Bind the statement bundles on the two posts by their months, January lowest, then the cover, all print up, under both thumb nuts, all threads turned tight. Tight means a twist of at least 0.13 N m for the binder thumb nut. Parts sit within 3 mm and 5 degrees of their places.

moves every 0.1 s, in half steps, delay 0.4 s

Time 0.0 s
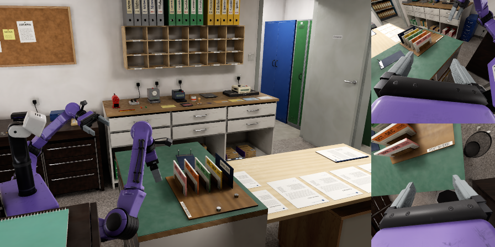C517 R469637533519593531527525407094e447647460 L389618625582534454445525420094e282654639

hold
R500478500
R500446500e480448508
R500416500e466420513
R497402500e455406514
R497400500e448406521
R500400500e440406528
R501502498500500500500
R501496498
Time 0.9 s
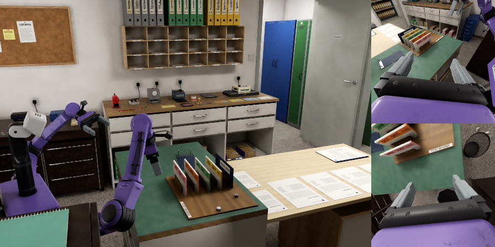C517 R469627533518593530527525407094e444640461 L389618625582534454445525420094e282654639

hold
hold
hold
hold
R501496498 L501494498
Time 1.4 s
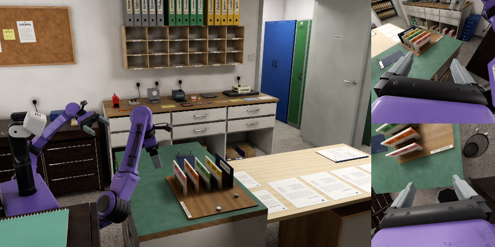C517 R469622533518593531527525407094e440632463 L389618625582535454445525421094e281654639

R500486500e500486500 L500486500e500488500
R498474499e500474500 L500474500e500474500
R498462499e501462498 L500462500e497462500
R498452499e500452500 L498452499e500454500
R500442500e496442502 L498442499e503446500
R500438500e495440504 L498438499e504444501
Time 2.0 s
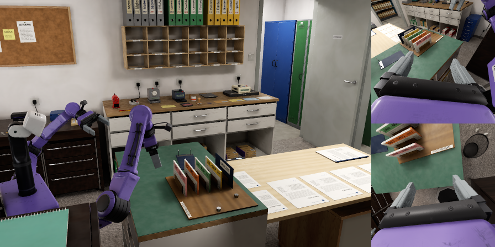C517 R469620533518593530527525407094e440630463 L389617625582535454445525421094e282652639

R500442500e496444502 L500440500e503444500
R500446500e499448502 L500446500e500448500
R500450500e500450500 L500450500e500450500
R500452500e500452500 L500452500e498452499
R500454500e500454500 L500454500e500454500
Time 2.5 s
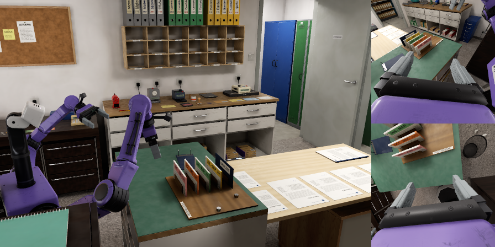C517 R469609533518593531527525407094e439618464 L389605625582535454445525421094e282641639

R500454500e500454500 L500454500e500454500
R500450500e500452500 L500450500e500452500
R500452500e501450498 L500452500e500452500
R500450500e500450500 L500450500e500450500
R500452500e501452498 L500452500e498452499
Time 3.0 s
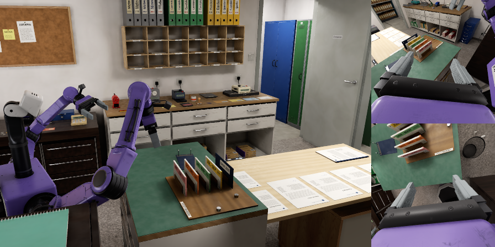C517 R469599533518593531527525407094e439610464 L389595625582535454445525421094e282632639

R500450500e500450500 L500450500e498450499
R500450500e500450500 L500450500e500450500
R498452499e500452500 L500452500e500452500
R498452499e500454500 L500452500e500454500
R500452500e500454500 L500454500e500454500
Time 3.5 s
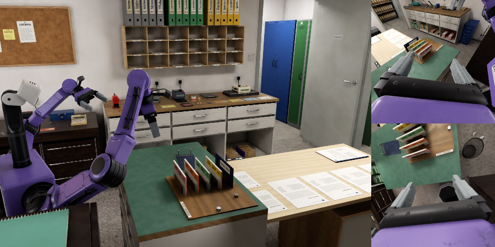C517 R469587533518593531527525407094e439596464 L389583625582534454445525420094e282619639

R500452500e500452500 L498450499e500452500
R500454500e501452498 L498452499e498452499
R500454500e501454498 L500454500e497452500
R501460498e505458496 L500460500e496456499
R500468500e507468497 L500470500e494464501
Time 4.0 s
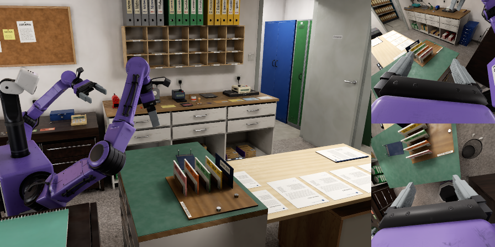C517 R469576533519593531527525407094e439586464 L389573625582534454445525421094e282608639

R500482500e505482496 L500482500e496478499
hold
hold
hold
hold
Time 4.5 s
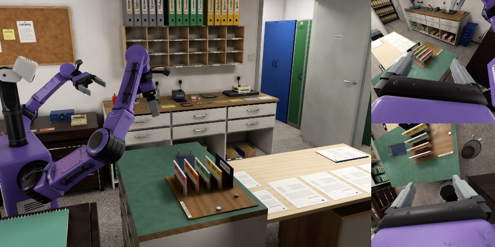C517 R469567533519593530527525407094e440578463 L389564625582534454445525420094e281599639

B501500502
B510500509
B524500522
B540501537
R511506515 L509506514 B551502549
B559503555
